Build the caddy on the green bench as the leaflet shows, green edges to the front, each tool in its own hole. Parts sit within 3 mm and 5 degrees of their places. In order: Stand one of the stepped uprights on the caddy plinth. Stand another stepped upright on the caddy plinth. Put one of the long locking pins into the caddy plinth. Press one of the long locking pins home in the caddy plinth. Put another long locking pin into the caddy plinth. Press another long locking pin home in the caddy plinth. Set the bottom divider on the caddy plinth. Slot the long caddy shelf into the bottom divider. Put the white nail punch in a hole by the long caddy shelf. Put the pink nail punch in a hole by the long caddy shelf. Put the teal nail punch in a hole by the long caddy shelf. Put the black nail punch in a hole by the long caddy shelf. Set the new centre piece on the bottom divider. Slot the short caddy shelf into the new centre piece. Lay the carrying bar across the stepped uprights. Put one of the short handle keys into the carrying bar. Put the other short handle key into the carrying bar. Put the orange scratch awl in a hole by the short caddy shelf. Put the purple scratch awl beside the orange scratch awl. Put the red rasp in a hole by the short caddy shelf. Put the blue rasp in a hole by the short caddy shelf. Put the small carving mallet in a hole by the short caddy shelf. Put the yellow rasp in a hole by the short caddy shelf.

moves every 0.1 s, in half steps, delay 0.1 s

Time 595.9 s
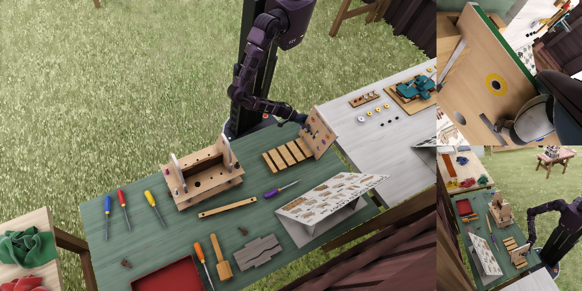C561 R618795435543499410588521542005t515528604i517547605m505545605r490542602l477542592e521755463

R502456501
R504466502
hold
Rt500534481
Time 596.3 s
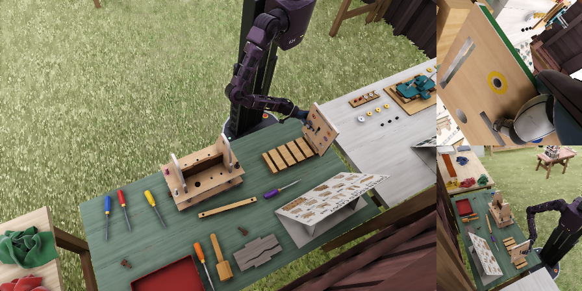C561 R618788435543499410588521542005t516529604i516548606m505545605r490541601l477542592e519753461

hold
hold
R494482490494500508500
R486462475489498517500t499534481i500478489m499490495
R479444462485498526500e478438451
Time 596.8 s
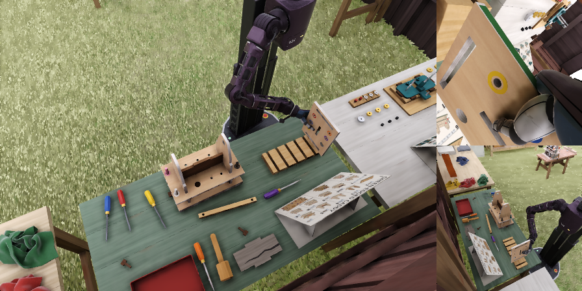C561 R617786434543499410587525542005t516529604i516548606m505545605r490541601l477542592e517750459

R475438456484496532500
R475432452483496534500
R475432452483494534500t498534481
R475432452481494533500
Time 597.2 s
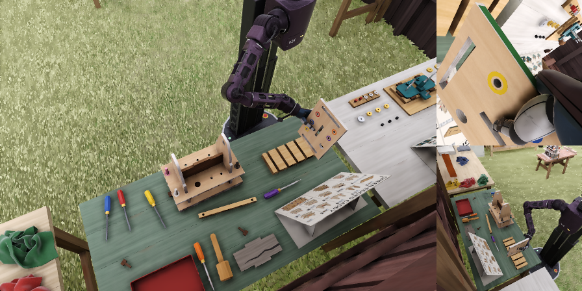C561 R612773425546499411579547540005t516529604i517548606m503545605r490541601l477542592e513734449

R475434452481494533500
R477434453479492532500
R477434453479492532500
R477434453479490532500
